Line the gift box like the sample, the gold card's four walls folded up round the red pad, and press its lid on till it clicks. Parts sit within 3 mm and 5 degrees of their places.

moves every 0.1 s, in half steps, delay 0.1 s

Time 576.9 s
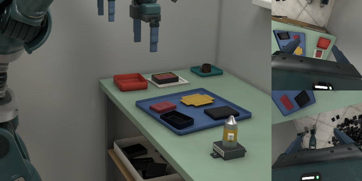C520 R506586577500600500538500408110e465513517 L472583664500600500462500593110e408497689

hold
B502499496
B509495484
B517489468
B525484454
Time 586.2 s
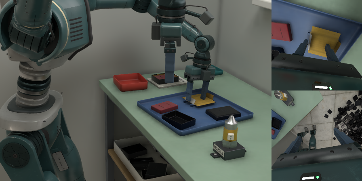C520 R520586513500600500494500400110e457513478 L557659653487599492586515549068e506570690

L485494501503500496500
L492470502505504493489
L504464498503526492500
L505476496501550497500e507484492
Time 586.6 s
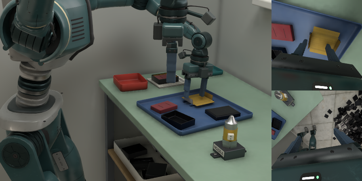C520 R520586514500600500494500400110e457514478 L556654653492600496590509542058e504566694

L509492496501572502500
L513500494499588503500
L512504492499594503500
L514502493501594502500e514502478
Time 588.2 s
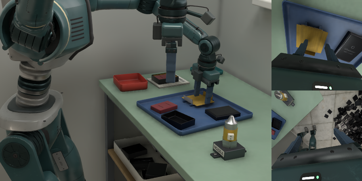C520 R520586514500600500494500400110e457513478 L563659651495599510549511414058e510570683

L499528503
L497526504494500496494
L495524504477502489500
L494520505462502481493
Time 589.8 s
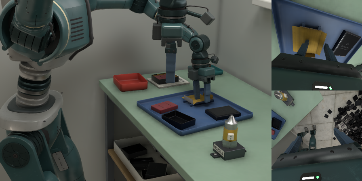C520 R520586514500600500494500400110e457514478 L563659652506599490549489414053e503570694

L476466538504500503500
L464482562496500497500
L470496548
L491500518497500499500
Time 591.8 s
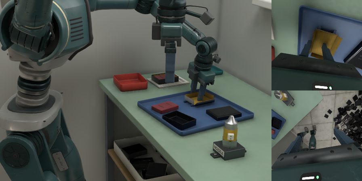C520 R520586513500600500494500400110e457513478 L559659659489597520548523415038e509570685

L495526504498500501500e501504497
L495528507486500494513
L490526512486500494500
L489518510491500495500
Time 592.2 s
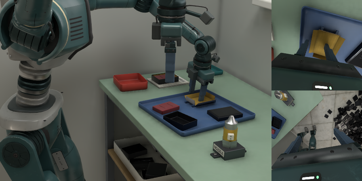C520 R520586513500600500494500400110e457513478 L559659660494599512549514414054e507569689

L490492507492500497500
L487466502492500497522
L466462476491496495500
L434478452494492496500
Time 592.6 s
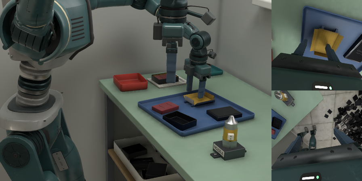C520 R520586514500600500494500400110e457513478 L555654659497600505550506414072e502566696

L408494434496490497500e482486522
L392500424495488498500e487490515
L393502426494488496500e492496511
L409502436494490496500
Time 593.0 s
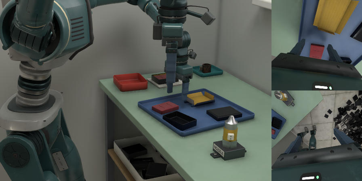C520 R520586514500600500494500400110e457513478 L533653644500600501557501418076e498564700

L446500462497494499500
hold
L499502498
hold
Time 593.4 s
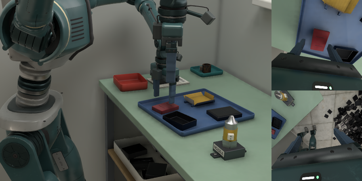C520 R520586514500600500494500400110e457513478 L526653639500600500560500420076e498564700

L502502499498500501493
L506512495498498501500
L510526488501496502500
L508532489
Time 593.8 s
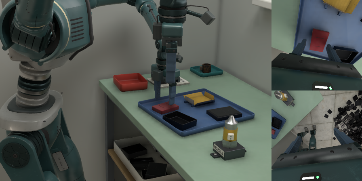C520 R520586514500600500494500400110e457513478 L527656638499600500561500421069e500566698

L505532496
L501520502
hold
hold
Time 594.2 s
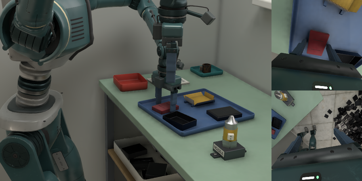C520 R520586514500600500494500400110e457513478 L528660637499600500561501421069e501568697

L500500500498500501486
hold
hold
hold
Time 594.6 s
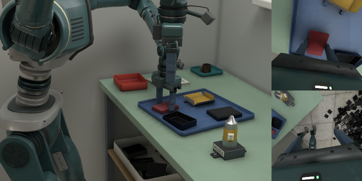C520 R520586514500600500494500400110e457513478 L528660637499600499561500421058e501568697

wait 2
L500482500
L502466499
L508460503
L520464513502502499500
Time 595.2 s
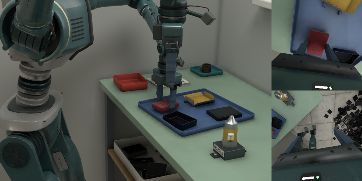C520 R520586514500600500494500400110e457513478 L528654637499600499561500421058e500565699

L552476530500506500500e498484505
L586490549500510500500e503490496
L602498559500514500500e509500491
L605500560500514500500e516506483
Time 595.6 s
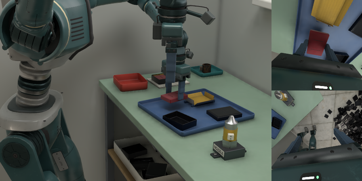C520 R520586514500600500494500400110e457514478 L545651647499600500555500417058e500564698

L589500550500512500500
L568500538502510499500
L537500522
L512500507
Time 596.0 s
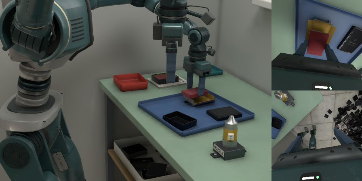C520 R520586514500600500494500400110e457514478 L559651655499600500550500413058e503565694

L501502502499500498500
hold
hold
L506502499502500499500
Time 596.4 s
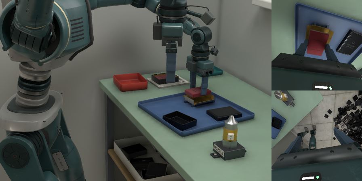C520 R520586514500600500494500400110e457514478 L560651655500600499549500413058e503566695

L513506500
L511516499
L503526501
L500526500
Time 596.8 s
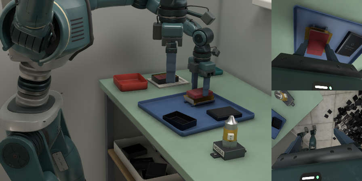C520 R520586514500600500494500400110e457514478 L562654655500600500550500413058e505568693

L500522500
L500514500
L500506500500500500503
hold
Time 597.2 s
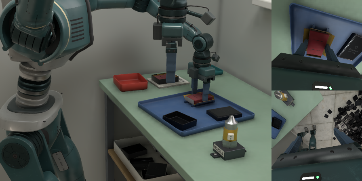C520 R520586514500600500494500400110e457514478 L562658655500600500549500413058e505569692

L500500500
L500488500
L500478500500500500540
L500482500500500500540
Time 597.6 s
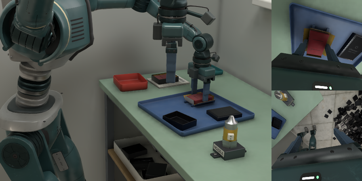C520 R520586514500600500494500400110e457514478 L561656655500600500549500413065e505568693

L500494500500500500536
hold
hold
hold
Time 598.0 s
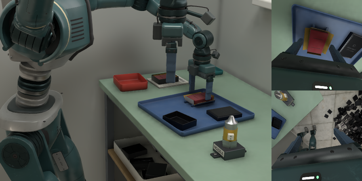C520 R520586514500600500494500400110e457514478 L561655655500600500549500413105e504568693

hold
hold
L498516496
L497530495500502500483
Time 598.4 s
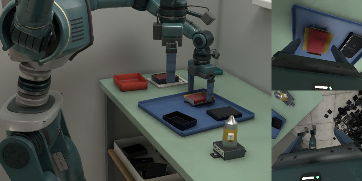C520 R520586514500600500494500400110e457514478 L561656655500600500549500413105e505569693

hold
L500504500500500500465
L500494500
L500492500500500500460e500488500
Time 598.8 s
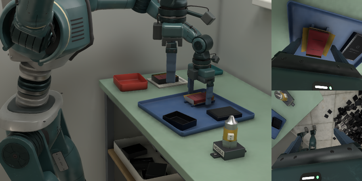C520 R520586514500600500494500400110e457514478 L561658654500600500549500413094e505570692

L500494500500500500464
hold
hold
hold
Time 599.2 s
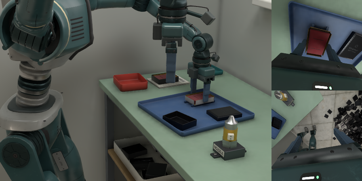C520 R520586514500600500494500400110e457513478 L561658654500600500549500413062e505568692

hold
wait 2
L500486500
L497470499500502500500
L492464488500510500500
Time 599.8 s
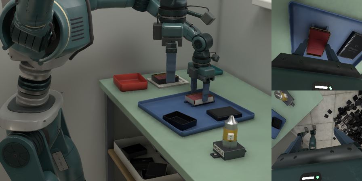C520 R520586514500600500494500400110e457513478 L561656654500600500549500413061e505567693

L480470472500526500500
L459480444500554500500
L438492419500580500500e507488492
L428500406500592500500e514490482
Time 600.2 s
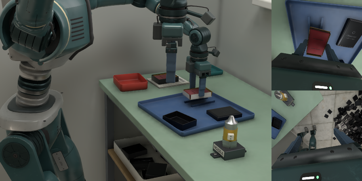C520 R520586514500600500494500400110e457513478 L554650646500600500521500402061e505564693

L428500406501594502500e518494473
L428500406501592502500e523496464
L428502408500590500500e525498459
L437502422498578501500e523502460
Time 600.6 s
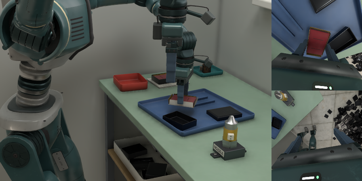C520 R520586514500600500494500400110e457513478 L538650625500600501452501412061e509563685

L452500439499560503500e518500464
L474500466501534502500
hold
L500500500
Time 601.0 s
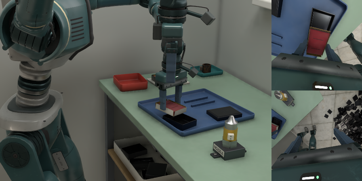C520 R520586513500600500494500400110e457513478 L530650614500600501423500436061e512563680

hold
L504500498499500498500
L515498486498498492500
L528498471498498483500
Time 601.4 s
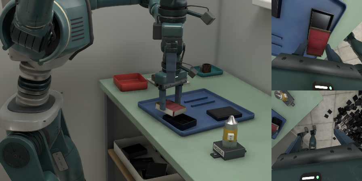C520 R520586514500600500494500400110e457513478 L530650614501600500423501436061e512563679

L535502463498498479500
L536506465498496479500
L523510478500498487500
L507514492
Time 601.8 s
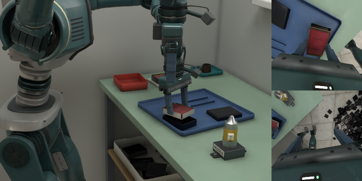C520 R520586513500600500494500400110e457513478 L538651606516599500426512434061e515564673

L494510501
L486506503499500503500
L490510503498500519500
L496516502497500535500
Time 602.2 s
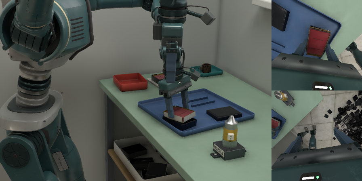C520 R520586514500600500494500400110e457513478 L536653607514599499425510434061e515566673

L502514499498500528500
L502510499
hold
hold
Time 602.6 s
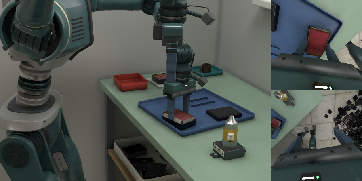C520 R520586514500600500494500400110e457513478 L536656607498600498425498434061e515568672

hold
hold
L500500500500500500521
hold
hold
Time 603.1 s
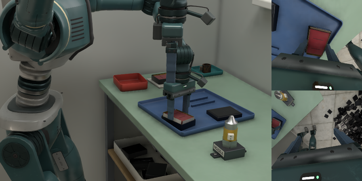C520 R520586514500600500494500400110e457513478 L536656607498600498425498434066e515568672

hold
hold
hold
L500488500
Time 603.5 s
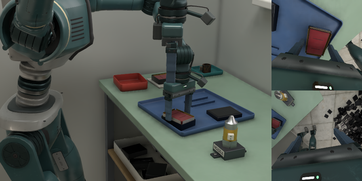C520 R520586514500600500494500400110e457513478 L536656607498600498425498434082e515568672

L503468501501500497500
L503464501503498496460e501470502
L500482500501498497460
L499496498500500500460
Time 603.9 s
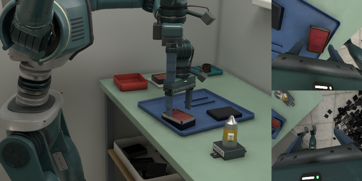C520 R520586514500600500494500400110e457514478 L536650607500600499425500434076e515564672

L500500500500500500462
hold
hold
hold
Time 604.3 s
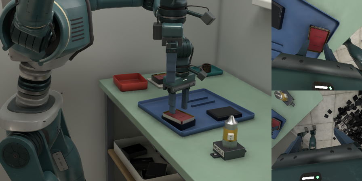C520 R520586514500600500494500400110e457514478 L536650606500600499425500434040e515564672

hold
L501512502
L500534500500502500500
L500544500
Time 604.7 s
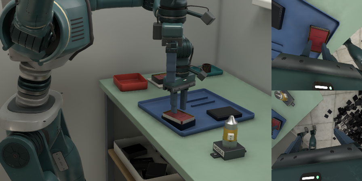C520 R520586514500600500494500400110e457514478 L536652607500600499425500434034e515566672

L500540500
L500528500
hold
hold
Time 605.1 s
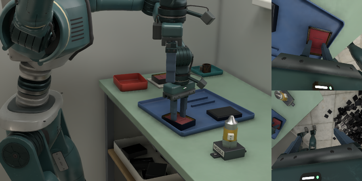C520 R520586514500600500494500400110e457513478 L536658607500600499424499435034e515569671

hold
hold
L500488500
L505464502498494501540
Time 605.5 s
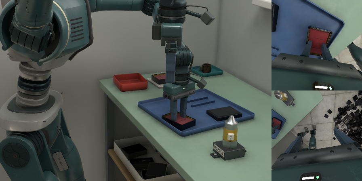C520 R520586514500600500494500400110e457514478 L536657607500600499424499435034e515568671

L535460512497474499540
L562480527499448498540e497490508
L595496540500424500540e502500495
L614504547500408500538e506514484
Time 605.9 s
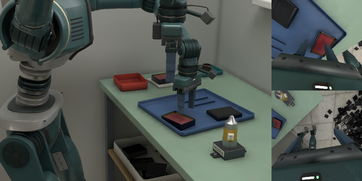C520 R520586514500600500494500400110e457513478 L549652612500600498452499412065e515566673

L620506550500400500500e510522471
L618504551500402500500e514522455
L606502544500414500500
L586504536502430499500
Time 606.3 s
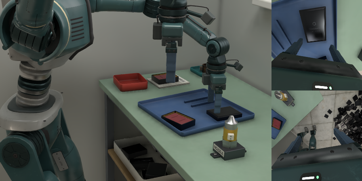C520 R520586514500600500494500400110e457513478 L577653623500600499528499404094e517571664

L550502520502458499500
L516500506
hold
hold
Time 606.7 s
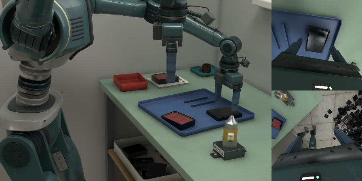C520 R520586514500600500494500400110e457513478 L581653625500600499539500408094e518574659

L496520497500500500493
L492538497
L492542497502500499500
L498530501
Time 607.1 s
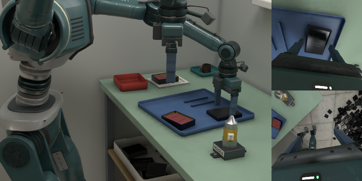C520 R520586514500600500494500400110e457513478 L579659625500600500540500408087e517577658

L500516500
hold
hold
L500500500500500500486
hold
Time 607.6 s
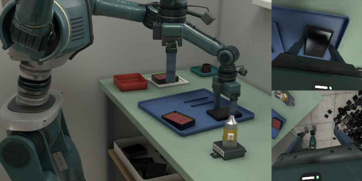C520 R520586514500600500494500400110e457513478 L579661625500600500540500408086e517579657

hold
hold
hold
hold
L500484500
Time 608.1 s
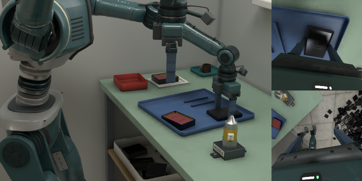C520 R520586514500600500494500400110e457513478 L579661625500600500540500408075e517579657

L497466499500502500500
L488460499500508500500
L473464495500518500500e498464537
L439478490500542500500e493462554
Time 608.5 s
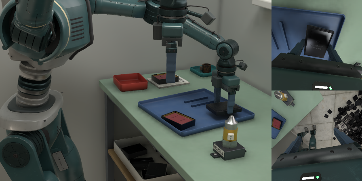C520 R520586514500600500494500400110e457513478 L577654624501600500533500406075e517573663

L405490484501566502500e484468568
L385498478499580503500e481474565
L377498476499586503500e482476553
L374500475501588502500e484478541
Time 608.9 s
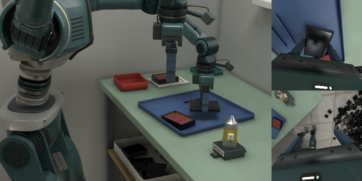C520 R520586514500600500494500400110e457513478 L554652620501600500478500402075e514566676

L373500477501588502500e488482530
L390500480500578500500
L414500484500562500500
L448500490501538502500
